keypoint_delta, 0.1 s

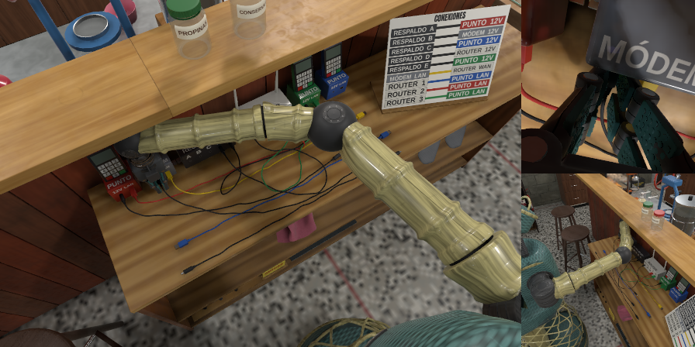R -336 912 473, 0 100 1, 86 0 50, 11. Base. Camera 958, -3 88 48, 100 3 0

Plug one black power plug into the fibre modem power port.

R500500500492501496508500505 B500500500
